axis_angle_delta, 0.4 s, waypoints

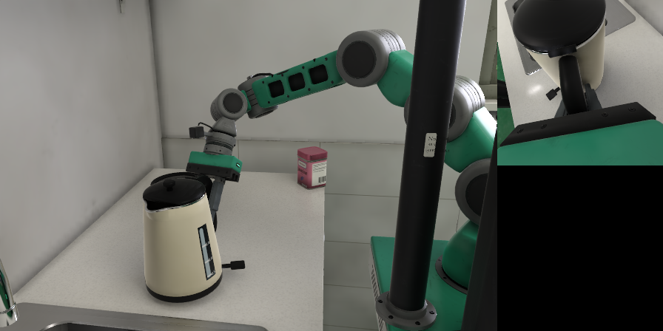R 150 543 113, -54 14 -83, 26 96 -1, 24. Camera -643 293 528, 93 17 -34, 17 -99 -2

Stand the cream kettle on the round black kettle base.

position: 0.2 -0.1 1.9; rotation: 0.45 0.89 -0.07 2.1; gripper: 1.2
